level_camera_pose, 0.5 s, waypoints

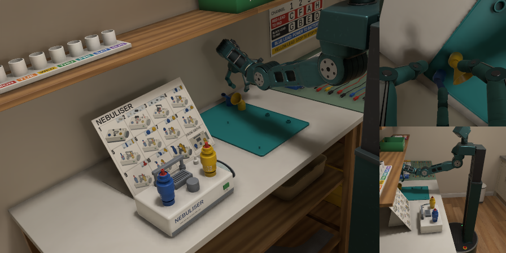R 145 710 1685, 7 97 23, -65 22 -73, 55, tips 0 -36 152, 31 18 152, -31 18 152. Base. Camera 827, -6 47 88, 99 13 0
R536677671507597523435522427055t500500500i500500500m500500500 B500500500

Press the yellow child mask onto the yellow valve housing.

R536681671507597523433522429055t500499500m499500500
